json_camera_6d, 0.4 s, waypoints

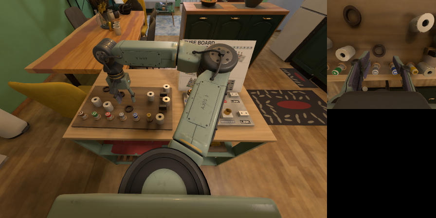R -195 -52 582, 1 60 80, 100 3 -3, 60. Base. Head 1 53. Camera 537, 0 -60 -80
{"arm": {"position": [-0.195, -0.052, 0.582], "rotation": [0.046, -0.803, 0.594, 0.999, 0.034, -0.032], "gripper": 0.060}, "base": [0.000, 0.000, 0.000], "head": [0.014, 0.932]}

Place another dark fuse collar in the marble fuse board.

{"arm": {"position": [-0.202, -0.045, 0.590], "rotation": [0.046, -0.803, 0.594, 0.999, 0.037, -0.027], "gripper": 0.060}, "base": [0.000, 0.000, 0.000], "head": [0.014, 0.931]}
